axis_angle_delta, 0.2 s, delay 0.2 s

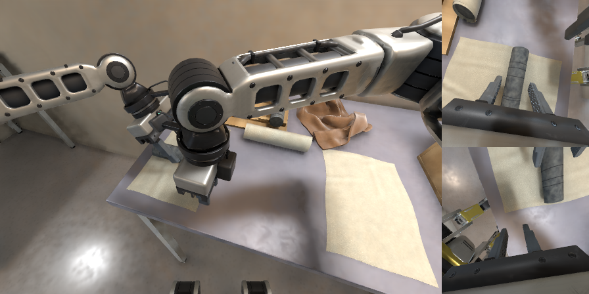R 290 24 77, 0 1 -100, 95 -31 0, 32. L 420 103 48, -15 -44 -89, -95 32 0, 56. Base. Head 0 49. Camera 118 0 397, 66 0 -75, 0 -100 0

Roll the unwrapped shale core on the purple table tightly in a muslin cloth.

right position: 0.3 0.6 -0.3
left position: -1.0 2.3 2.3; rotation: 0.95 -0.31 -0.07 7.5; gripper: 4.7
base: 0.0 0.0 0.0
